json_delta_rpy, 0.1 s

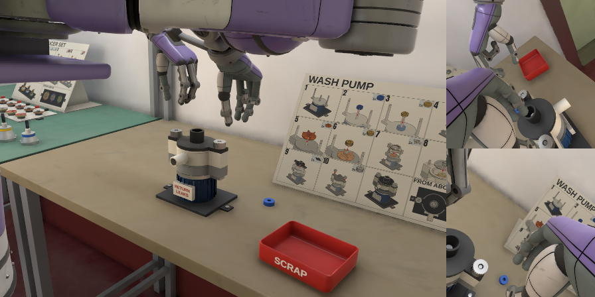R 456 -107 217, 0 0 -100, 100 3 0, 30, tips 15 25 123, 23 70 125, 6 70 124, -10 40 65. L 469 63 232, 0 0 -100, 4 100 0, 34, tips 15 -22 124, 23 -71 125, 6 -71 125, -10 -40 65. Base. Camera -167 -525 416, 77 55 -33, 59 -81 3

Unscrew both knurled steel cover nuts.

{"right": {"position": {"x": 2.4, "y": 10.1, "z": -4.0}, "rotation": {"roll": 0.1, "pitch": 0.1, "yaw": -3.6}, "grip": 0.38, "thumb": {"thumb_x": -1.0, "thumb_y": -6.1, "thumb_z": 1.5}, "index": {"index_x": 0.0, "index_y": 3.9, "index_z": 1.3}, "middle": {"middle_x": 0.0, "middle_y": 4.0, "middle_z": 1.3}}, "left": {"position": {"x": -0.8, "y": 0.4, "z": -8.6}, "rotation": {"roll": -0.1, "pitch": 0.1, "yaw": -8.0}, "grip": 0.39, "thumb": {"thumb_x": 0.0, "thumb_y": 2.9, "thumb_z": 0.1}, "index": {"index_x": 0.1, "index_y": -2.4, "index_z": 0.0}, "middle": {"middle_x": 0.0, "middle_y": -2.8, "middle_z": 0.0}}}
